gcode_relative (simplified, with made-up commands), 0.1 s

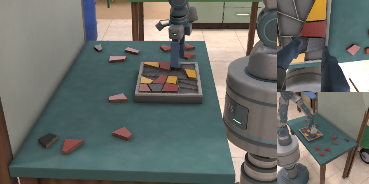R 276 -228 71, -12 -13 -98, -63 -76 18, 59. Base. Camera 870 1006 604, -29 -85 -45, -94 33 -2

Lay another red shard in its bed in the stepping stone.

G91 G1 X9.7 Y10.1 Z1.5 A0.0 B0.0 C-1.0 S51.4
